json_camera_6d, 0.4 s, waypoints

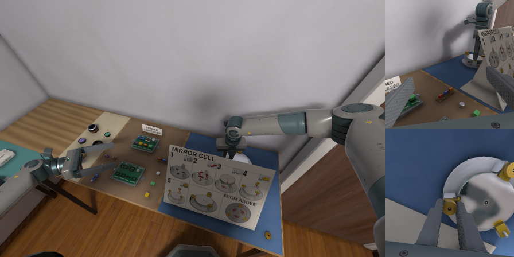R 174 167 833, 1 67 74, 100 -3 1, 23. L -354 114 703, 91 -18 38, 41 51 -76, 128. Base. Camera 1569, 0 -67 -74
{"right": {"position": [0.174, 0.167, 0.833], "rotation": [-0.029, -0.741, 0.671, 1.000, -0.026, 0.015], "gripper": 0.023}, "left": {"position": [-0.354, 0.114, 0.703], "rotation": [0.057, -0.844, -0.533, 0.414, 0.506, -0.757], "gripper": 0.128}, "base": [0.000, 0.000, 0.000]}

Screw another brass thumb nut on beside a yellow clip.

{"right": {"position": [0.174, 0.168, 0.835], "rotation": [0.795, -0.454, 0.402, 0.607, 0.591, -0.532], "gripper": 0.000}, "left": {"position": [-0.355, 0.114, 0.703], "rotation": [0.058, -0.845, -0.532, 0.414, 0.505, -0.757], "gripper": 0.128}, "base": [0.000, 0.000, 0.000]}
